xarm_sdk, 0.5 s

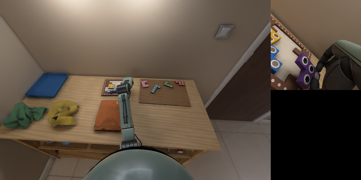R 763 112 47, 30 -14 -94, 95 6 29, 9, tips 23 36 129, 24 74 131, 8 54 75, -13 51 67. Base. Camera 108 6 765, 66 5 -75, 8 -100 0
arm.set_servo_cartesian([763.2, 111.6, 47.3, 162.8, 9.0, 90.9])
arm.set_gripper_position(69)
arm.move_thumb(22.7, 35.7, 128.6)
arm.move_index(24.2, 74.4, 130.6)
arm.move_middle(8.1, 53.9, 75.5)
arm.move_ring(-13.3, 50.8, 67.2)
base.move(0.0, 0.0, 0.0)

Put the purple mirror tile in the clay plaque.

arm.set_servo_cartesian([767.1, 144.9, 39.5, 179.8, 26.1, 94.6])
arm.set_gripper_position(0)
arm.move_thumb(23.4, 45.1, 125.0)
arm.move_index(25.8, 64.5, 126.0)
arm.move_middle(8.1, 53.9, 75.4)
arm.move_ring(-13.3, 50.8, 67.1)
